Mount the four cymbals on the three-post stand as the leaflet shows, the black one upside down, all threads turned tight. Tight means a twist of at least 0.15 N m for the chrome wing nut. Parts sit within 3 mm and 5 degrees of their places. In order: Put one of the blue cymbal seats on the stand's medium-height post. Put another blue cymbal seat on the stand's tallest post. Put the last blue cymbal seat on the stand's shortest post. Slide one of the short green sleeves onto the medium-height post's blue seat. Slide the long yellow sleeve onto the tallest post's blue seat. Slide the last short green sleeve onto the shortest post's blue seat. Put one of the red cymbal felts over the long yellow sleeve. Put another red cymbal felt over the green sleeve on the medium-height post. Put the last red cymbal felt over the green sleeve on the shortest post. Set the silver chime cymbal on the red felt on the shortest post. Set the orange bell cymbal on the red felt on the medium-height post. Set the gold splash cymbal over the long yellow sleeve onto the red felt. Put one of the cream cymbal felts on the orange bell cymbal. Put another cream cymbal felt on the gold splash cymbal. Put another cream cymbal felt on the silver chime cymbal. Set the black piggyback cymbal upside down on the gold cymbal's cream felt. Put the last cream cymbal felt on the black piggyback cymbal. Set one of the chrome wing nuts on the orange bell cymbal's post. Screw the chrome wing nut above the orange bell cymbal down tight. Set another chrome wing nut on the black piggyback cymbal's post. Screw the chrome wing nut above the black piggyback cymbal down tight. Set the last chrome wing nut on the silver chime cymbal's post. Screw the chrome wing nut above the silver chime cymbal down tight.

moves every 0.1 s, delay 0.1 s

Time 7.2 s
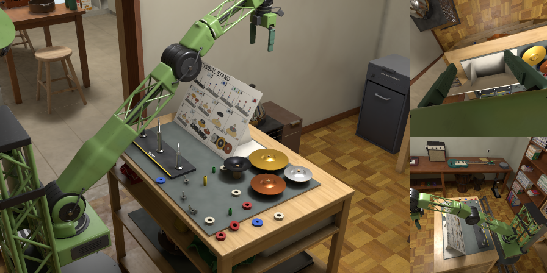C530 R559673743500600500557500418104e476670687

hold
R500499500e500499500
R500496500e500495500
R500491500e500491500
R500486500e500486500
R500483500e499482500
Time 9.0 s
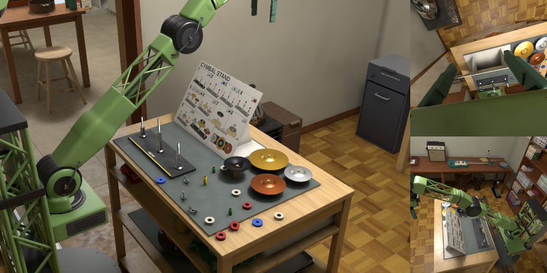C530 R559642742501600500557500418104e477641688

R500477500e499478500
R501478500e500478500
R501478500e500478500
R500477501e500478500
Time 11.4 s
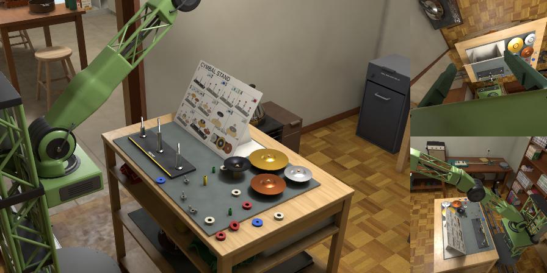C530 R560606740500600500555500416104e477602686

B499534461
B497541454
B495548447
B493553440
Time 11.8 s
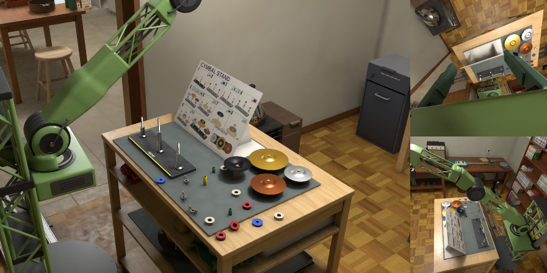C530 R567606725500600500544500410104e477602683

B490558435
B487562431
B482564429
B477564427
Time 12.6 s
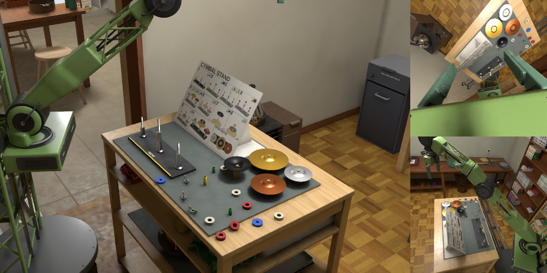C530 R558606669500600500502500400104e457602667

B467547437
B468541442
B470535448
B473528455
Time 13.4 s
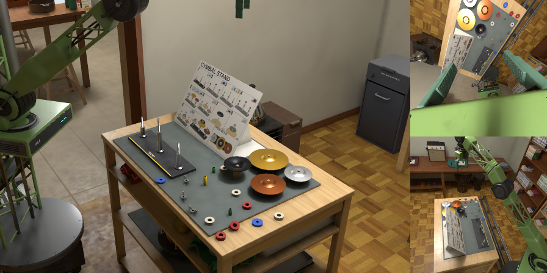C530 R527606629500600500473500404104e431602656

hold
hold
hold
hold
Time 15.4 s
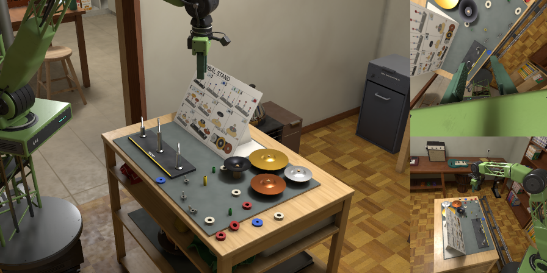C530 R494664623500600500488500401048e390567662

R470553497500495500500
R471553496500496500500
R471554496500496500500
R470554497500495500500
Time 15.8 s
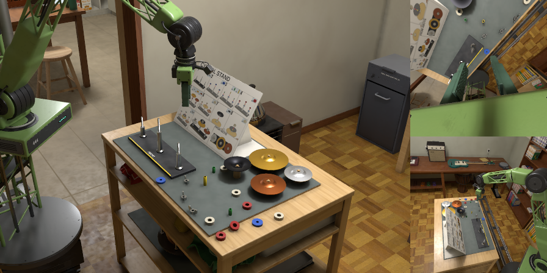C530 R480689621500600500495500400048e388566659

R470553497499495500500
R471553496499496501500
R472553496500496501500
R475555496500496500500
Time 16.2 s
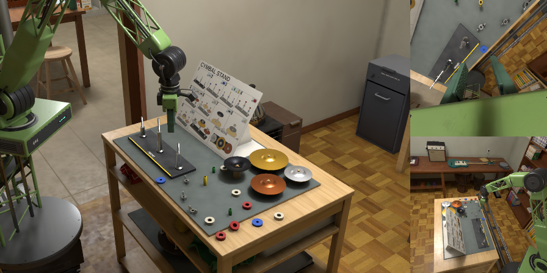C530 R467713620500600500503500400048e391569654

R479558497500497500500
R484558498500497500500
R488555499
R491546499500499500500
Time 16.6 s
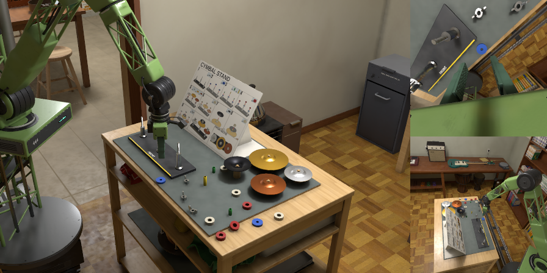C530 R460738619500600500507500400048e402579647

R494533499500499500500
R496519500
R498507500
R500501500
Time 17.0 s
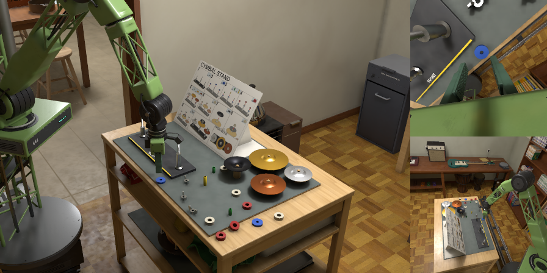C530 R458748618500600500508500400048e407584644

R500500500
hold
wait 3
R501507498
R502515497
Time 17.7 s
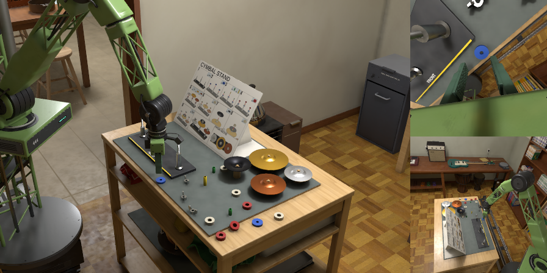C530 R458748618500600500508500400048e408585643

R503522496
R502524495
R502521496
R501514499
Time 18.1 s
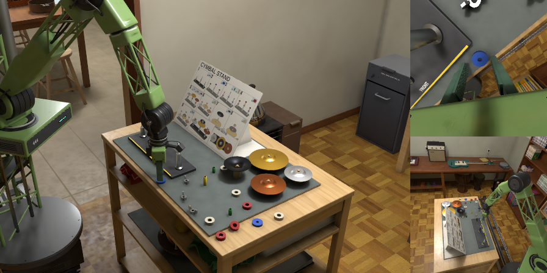C530 R459758616500600500508500400048e414592639

R500507500
hold
R500501500
R500500500500500500479
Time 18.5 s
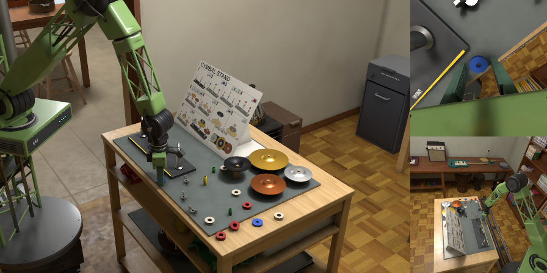C530 R459761616500600500508500400048e415593639

hold
hold
hold
hold
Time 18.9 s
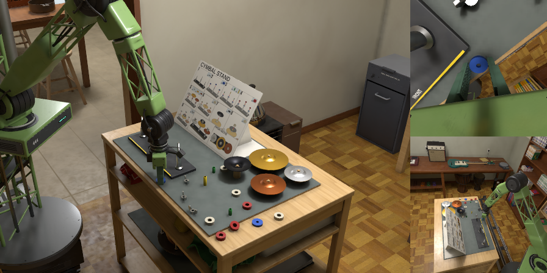C530 R459761616500600500508500400035e415593639

hold
hold
R500500500500500500490
hold
hold
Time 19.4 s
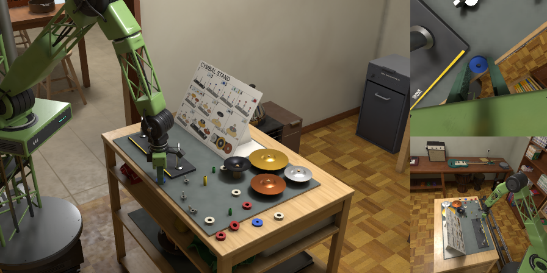C530 R459761616500600500508500400034e415593639

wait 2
R500490500
R502478502
R506463506
R511453511
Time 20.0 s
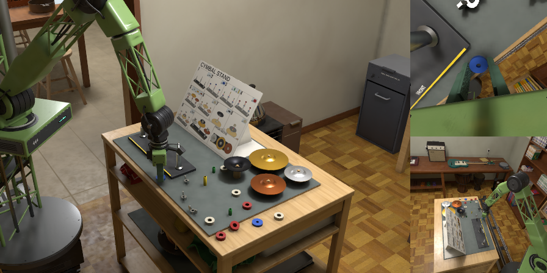C530 R460754617500600500508500400034e410587642

R514446516
R518446519
R522454522
R524465524
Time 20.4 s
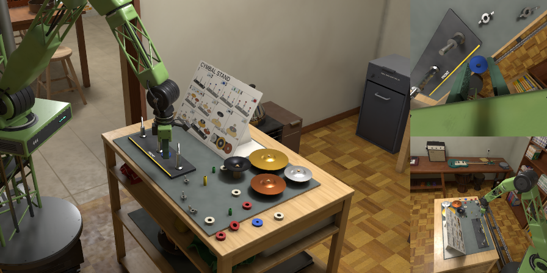C530 R467731624500600500508500400034e401576654

R521481521
R515493516
R509500509
hold
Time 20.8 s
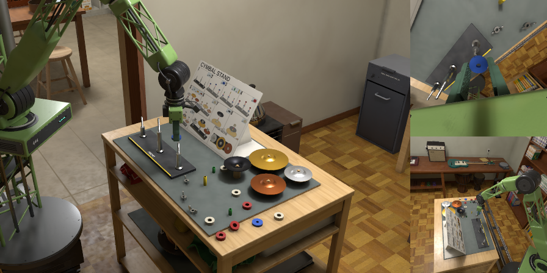C530 R475724633500600500508500400034e402575659

R501500500
hold
hold
hold
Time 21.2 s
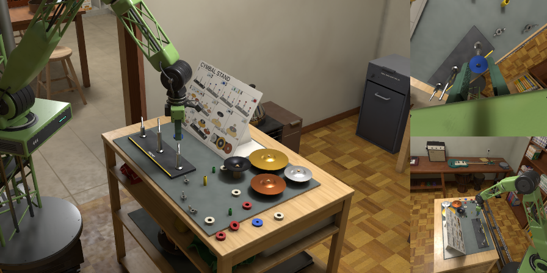C530 R475724633500600500508500400034e402575659

hold
R500506500
R500512500
R500513501
R499510501
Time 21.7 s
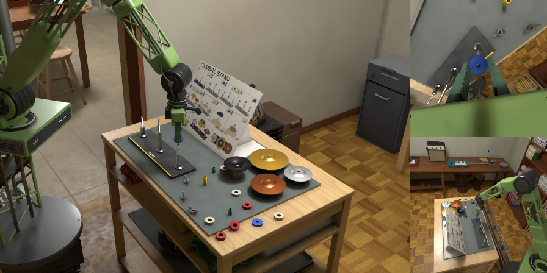C530 R475728633500600500508500400034e404577659

R500508500
R501507499
hold
hold
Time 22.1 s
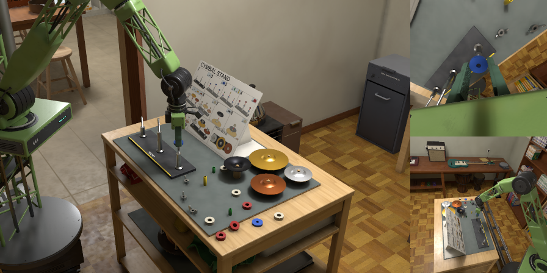C530 R475730633500600500508500400034e406578658

hold
R500510500
R500519500
R500524500
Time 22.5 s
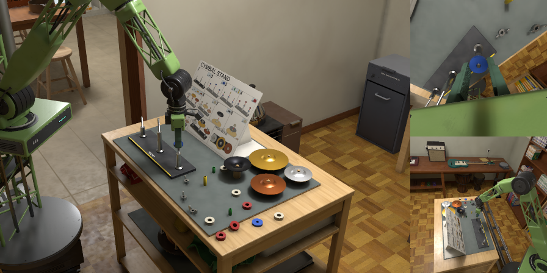C530 R475735633500600500508500400034e408580657

R499521500
R500514500
R500505500500500500510
R500500501500500500509
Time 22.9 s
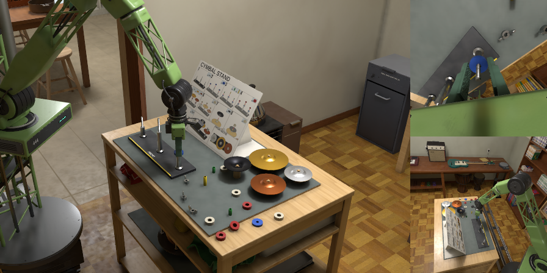C530 R475741633500600500508500400037e412584656

hold
R500500500
hold
hold
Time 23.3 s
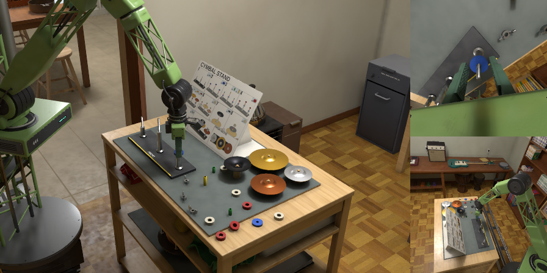C530 R475741633500600500508500400043e412584656

hold
R500489500
R501477499500500500504
R503462496
R509458491500502500500
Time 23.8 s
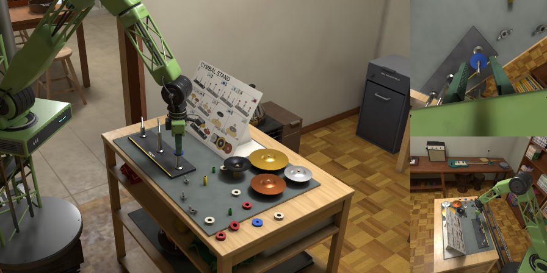C530 R475734633500600500508500400047e406579657

R522477476500507500500
R536504462500511500500
R543521455500512501500
R542521455500512500500
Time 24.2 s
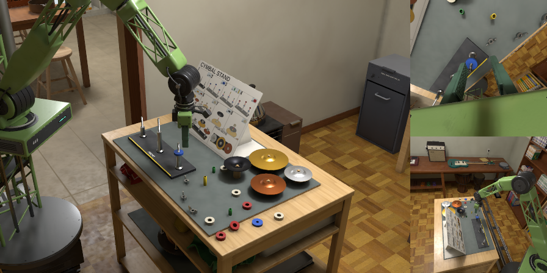C530 R487727621500600500496500400047e412586650

R542523455500512499500
R542524454500512499500
R542523455500512500500
R542523455499512500500
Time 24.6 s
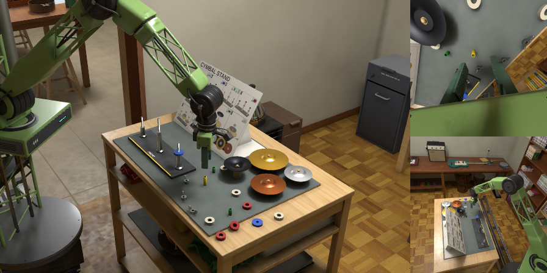C530 R506736601500600501478501403047e425604637

R542524455499513499500
R542523455499513499500
R542523456500512499500
R540523457500511499500
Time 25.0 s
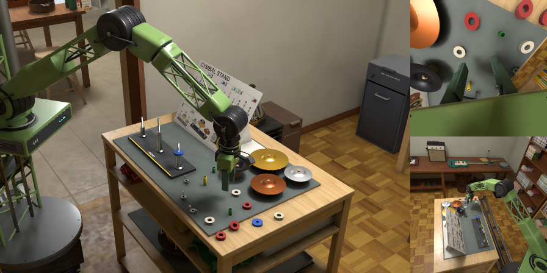C530 R524746581499600500460500409047e437628625

R538522459499511499500
R536521463499510499500
R528518470499508500500
R519514479500506500500
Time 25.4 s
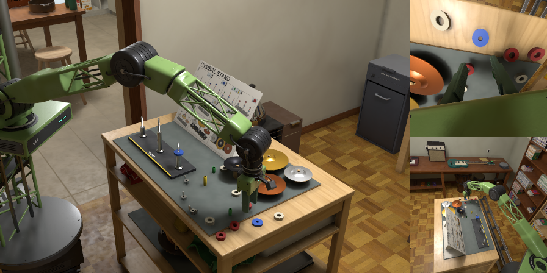C530 R540754565500600500446500416047e446654616

R511508489500503499500
R505504495
hold
hold
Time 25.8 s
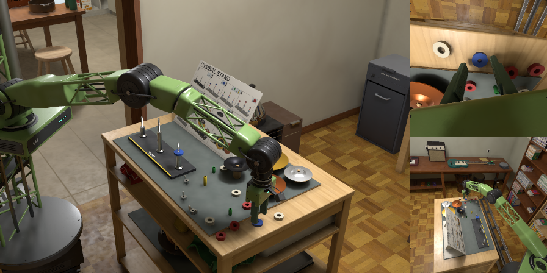C530 R544757560500600500442500418047e447661614

hold
hold
hold
R498506500
R497512500
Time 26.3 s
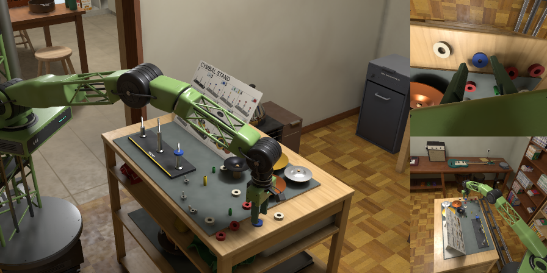C530 R544758560500600500443500418047e447661614

R498514500
R499511500
R500507500
R500503500
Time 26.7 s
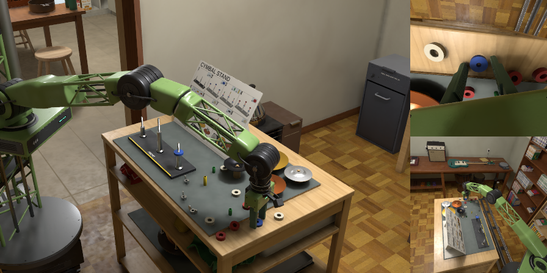C530 R543763560500600500443500418047e448663614

hold
hold
R500500500500501500479
hold
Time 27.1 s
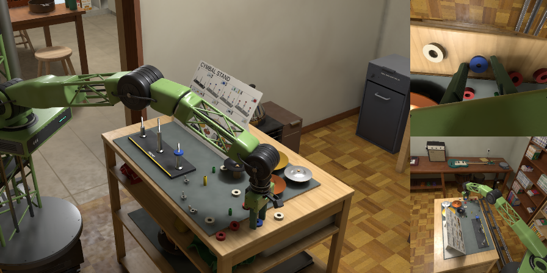C530 R543763560500600500442500418047e448663614

hold
hold
hold
hold
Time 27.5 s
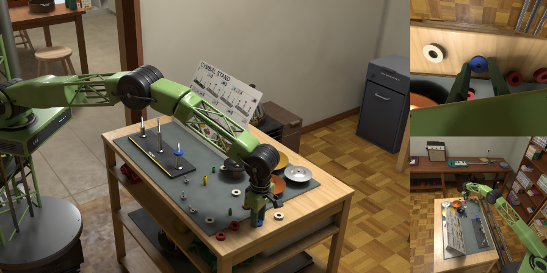C530 R543763560500600500442500419034e448663614

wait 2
R499490501
R497480504
R487474515
R477476527
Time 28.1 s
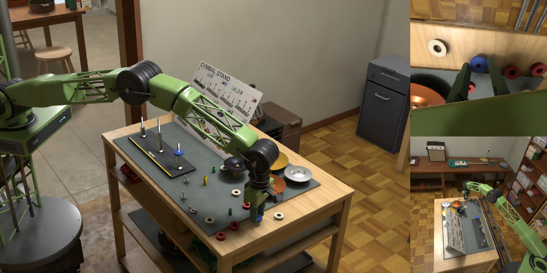C530 R541757563500600500442500419034e445654616

R470475536
R466479540
R462480543
R461479545
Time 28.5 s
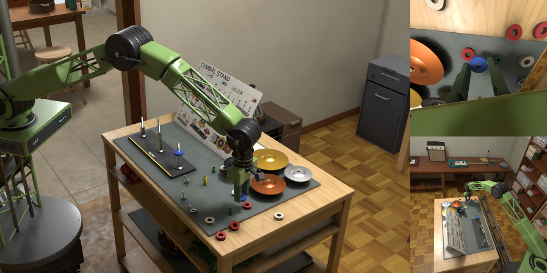C530 R526747580501600500442500419034e436626626

R461479546
R461479546
R461478546
R461479546
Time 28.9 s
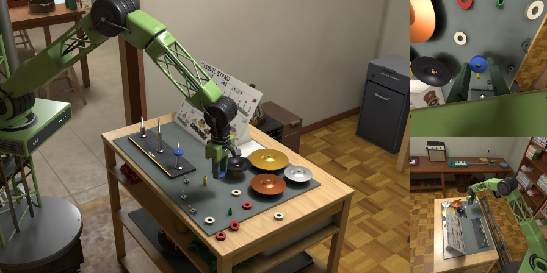C530 R508737601501600500442500419034e425603639

R461479545
R461479546
R461479546
R462480545
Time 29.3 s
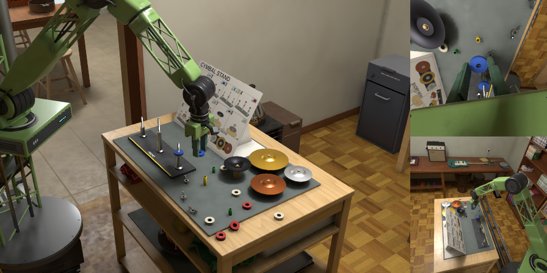C530 R491728621501600500442500419034e412585652

R462480546
R461481546
R461482546
R461483547
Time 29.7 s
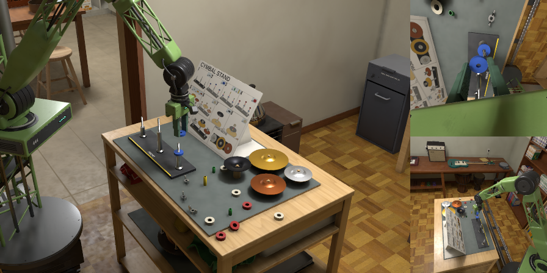C530 R473720641501600500442500419034e398571665

R462484546
R464488543
R471494534
R480501524
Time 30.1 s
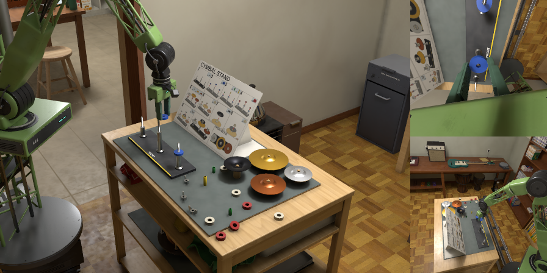C530 R457715659501600500442500419034e386562676

R490504513
R497502505
R499500501
hold
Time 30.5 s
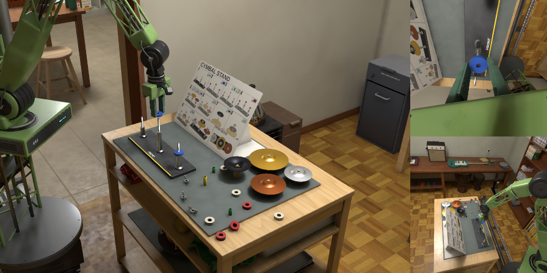C530 R454716663500600500442500419034e385561677

hold
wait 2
R501505500
R501510501
R501511501
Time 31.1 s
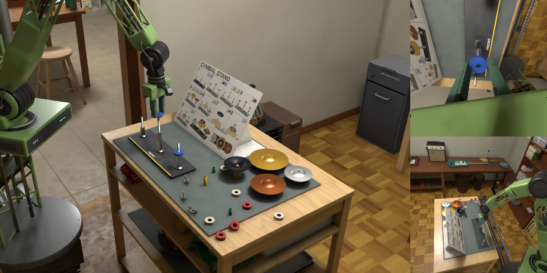C530 R455718663500600500442500419034e387562677

R500509500
hold
hold
R500500500
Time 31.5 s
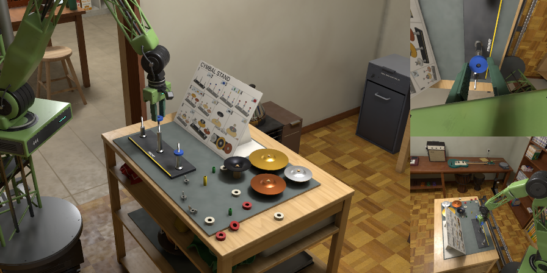C530 R455721663500600500442500419034e389563677

hold
hold
hold
R500506500
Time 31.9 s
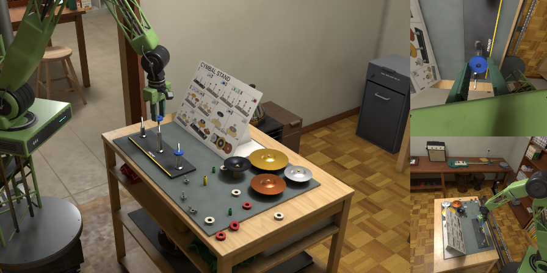C530 R455721663500600500442500419034e389563677

R500514500
R501522500
R500526500
R500524500
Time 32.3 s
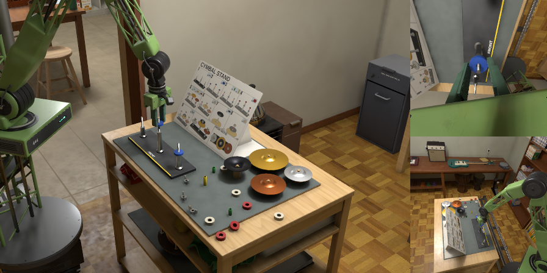C530 R455728663500600500442500419034e393566676

R500518500
R500510500
R500504500500500500510
R500500500500500500509
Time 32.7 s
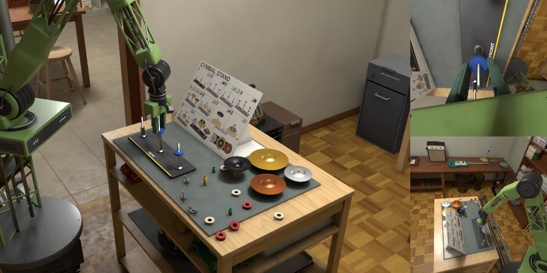C530 R455735663500600500442500419035e400570674

hold
hold
hold
hold
R500490500
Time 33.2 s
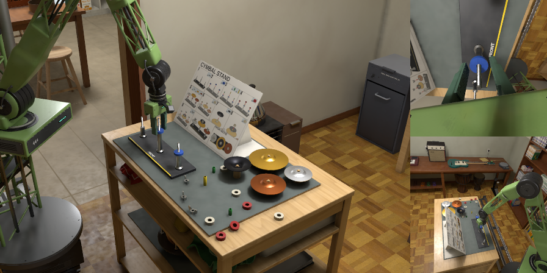C530 R455735663500600500442500419044e400570674

R500478500
R499463500
R501454499500500500540
R505450497501501498540
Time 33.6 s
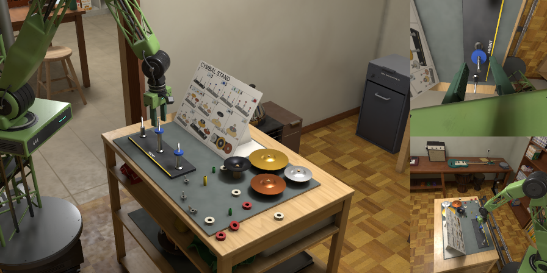C530 R455723663500600500442500419044e392566676

R513456492504503495540
R526478484507507491540
R537500477510510488535
R541510474511510486500
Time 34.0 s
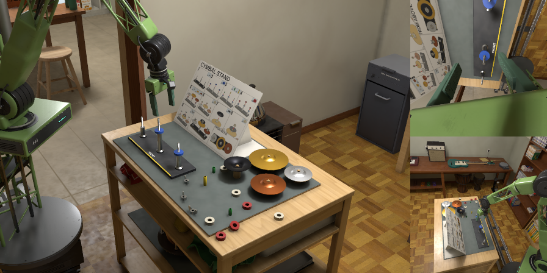C530 R466709657513599510435516425093e383561672

R536509476510510486500
R534507478509509487500
R535508478509509488500
R534508477510509488500
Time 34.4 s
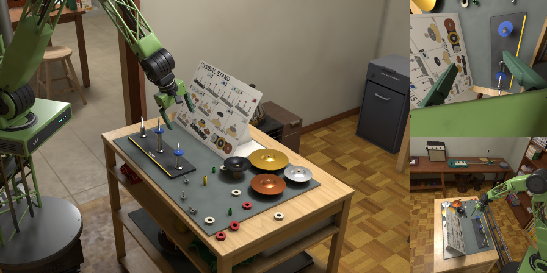C530 R481712646533592521431539439100e390567661

R534508477509509488500
R534508477509509487500
R535507477510510487500
R536507476510510487500
